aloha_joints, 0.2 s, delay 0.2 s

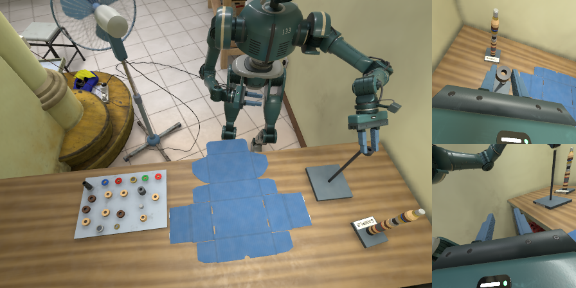R joints -12 13 -8 128 -87 70 -65, 303 -18 162, 11 99 1, 99 -11 1, 42. L joints 81 47 -61 92 43 -83 -127, 643 317 314, 74 21 -64, 28 -96 1, 32. Torso joints 382. Base. Camera 1089 -180 967, -54 -3 -84, -8 100 1
[1.422, 0.827, -1.064, 1.612, 0.759, -1.451, -2.217, 0.29, -0.207, 0.232, -0.141, 2.238, -1.512, 1.214, -1.135, 0.38, 0.382, 0.000, 0.000, 0.000]

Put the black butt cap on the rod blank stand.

[1.413, 0.837, -1.064, 1.659, 0.756, -1.472, -2.189, 0.20, -0.207, 0.232, -0.141, 2.239, -1.512, 1.214, -1.135, 0.38, 0.382, 0.000, 0.000, 0.000]
